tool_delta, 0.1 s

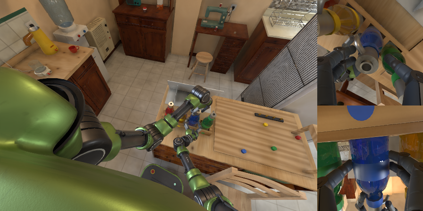R 266 861 391, 30 19 93, -95 0 31, 60, tips 0 -38 145, 12 39 146, -12 40 147. L 274 746 412, -6 100 -2, 96 7 28, 51, tips 0 35 145, 12 -33 147, -12 -33 146. Base. Camera 965, 0 85 53, 100 0 0

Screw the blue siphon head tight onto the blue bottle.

R500500500500500500485t500531491i500474494m500473495 L500500512500500500500t500500500i500499501m500500501 B500500500
